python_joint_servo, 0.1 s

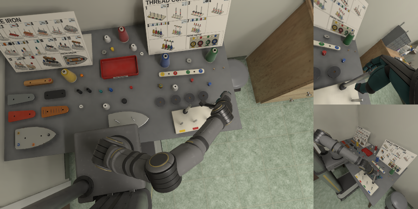R joints 119 44 51 97 -23 23 -18, 220 -489 167, 3 3 -100, 67 -74 0, 39, tips 12 13 104, 18 65 105, 4 65 105. Torso joints 596. Base. Camera 60 -174 1095, 19 -3 -98, -15 -99 0
arm.servo_j([2.072, 0.760, 0.888, 1.688, -0.406, 0.401, -0.322])
arm.gripper.move(0.039)
arm.move_thumb(0.012, 0.013, 0.104)
arm.move_index(0.018, 0.065, 0.105)
arm.move_middle(0.004, 0.065, 0.105)
torso.move(0.596)
base.move(0.000, 0.000, 0.000)

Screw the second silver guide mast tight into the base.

arm.servo_j([2.055, 0.719, 0.871, 1.706, -0.417, 0.384, -0.301])
arm.gripper.move(0.040)
